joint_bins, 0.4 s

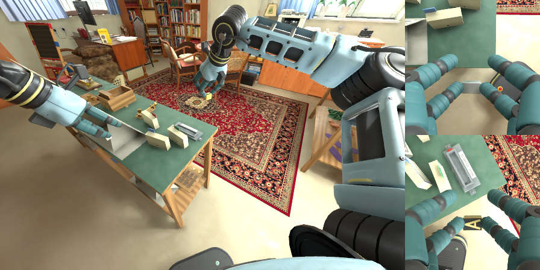R joints 121 43 -102 88 -84 77 -55, 595 -188 332, 46 9 -88, 19 -98 0, 32, tips 19 -24 131, 19 24 131, -19 18 131, -19 -17 131. L joints 127 56 -102 111 -66 73 -85, 472 138 331, 30 -36 -88, -77 -63 0, 32, tips 19 24 131, 19 -24 131, -19 -19 131, -19 16 130. Torso joints 666. Base. Head -18 45. Camera 131 -24 570, 68 -22 -70, -30 -95 0

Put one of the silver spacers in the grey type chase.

128 128 128 128 128 128 128 74 128 128 128 128 128 128 128 128 128 128 128 128 128 128 128 128 128 128 128 74 128 128 128 128 128 128 128 128 128 128 128 128 128 151 61 147 128 128
